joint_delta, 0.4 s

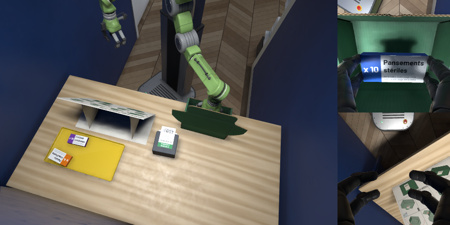R joints -29 -68 93 88 49 -133 -12, 323 -63 272, 12 7 -99, 0 100 7, 50, tips 18 -33 132, 18 33 132, -18 33 132, -18 -33 132. L joints 70 -25 52 71 41 -121 -89, 196 523 104, 0 0 -100, -50 87 0, 112, tips 19 65 148, 18 -64 148, -18 -64 147, -18 64 147. Torso joints 829. Base. Camera 681 707 1101, -31 -30 -90, -73 69 2

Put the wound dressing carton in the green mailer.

R501500500501500500500501t500499501i500499500m500501499r500500500 L502564381442414664412485t500486502i500526502m500526502r500471502
